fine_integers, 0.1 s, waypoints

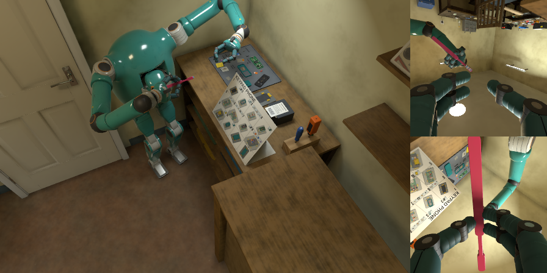R 435 -45 1286, -29 90 -33, -66 6 74, 7, tips 0 -12 145, 12 12 146, -12 12 146. L 439 212 1280, 35 -94 -1, 94 35 -1, 22, tips 0 20 146, 12 -19 147, -12 -19 147. Base. Camera 1301 -563 2275, -46 35 -82, 64 77 -3
43488,-4520,128580,-11235,21321,16806,672,0,-1159,14476,1151,1219,14608,-1152,1227,14617,43898,21241,128042,9424,13762,-9490,2245,0,2030,14578,1152,-1915,14711,-1151,-1936,14673,0,0,0

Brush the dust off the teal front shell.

41585,-12483,126412,-6964,26433,15981,0,0,1340,13032,1151,-752,13643,-1152,-873,13617,43841,21176,128104,9501,13843,-9516,2243,0,2040,14576,1151,-1926,14706,-1151,-1928,14714,-41,20,-6
